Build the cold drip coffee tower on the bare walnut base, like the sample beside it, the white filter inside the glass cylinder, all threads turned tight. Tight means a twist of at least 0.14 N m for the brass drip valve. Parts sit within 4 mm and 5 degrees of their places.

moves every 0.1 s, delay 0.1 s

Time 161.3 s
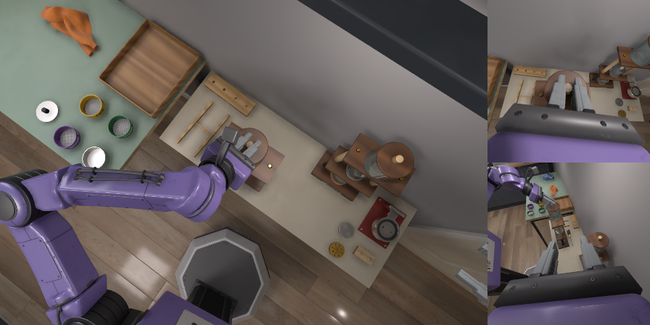C582 R589609228441551563569491572044e596613120 L507652285548568556576500435017e398631253

hold
L500501500
L500503501499500500500
L500505501
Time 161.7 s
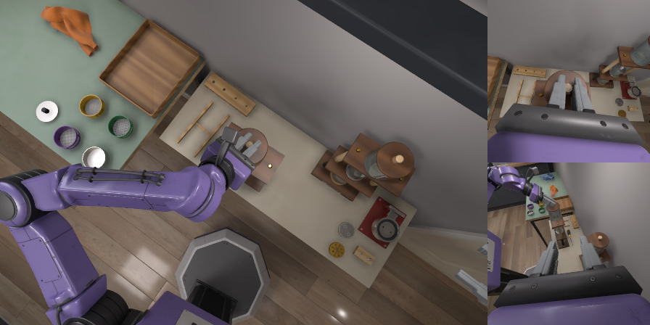C582 R589609228441551563569491572044e596613120 L507652285548568556576500435017e398631253

L500505501
L500505500
L500505499
L500505499
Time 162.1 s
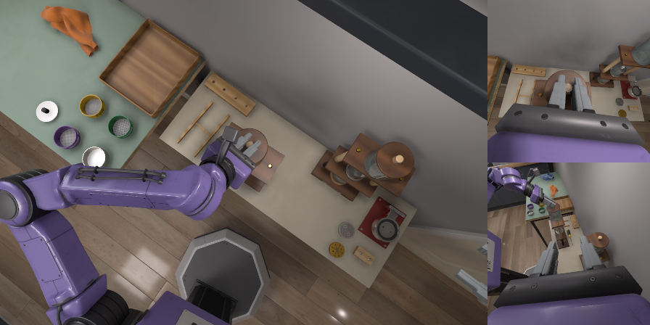C582 R589609228441551563569491572044e596613120 L507654285548568555576499435017e398632253

L500505500
L500505500
hold
hold
